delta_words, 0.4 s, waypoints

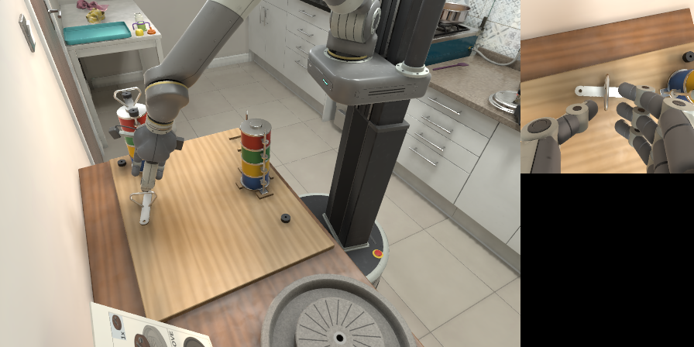R -293 572 658, -35 93 3, -16 -9 98, 26, tips 0 -25 176, 30 23 178, 0 23 178, -30 23 178. Base. Camera 701, 1 64 77, 100 -1 0

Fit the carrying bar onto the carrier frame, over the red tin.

R left 24 down 28 away 3 tipnear 2 tipright 21 close 1t500500500i500500500m500500500r500500500 B500500500
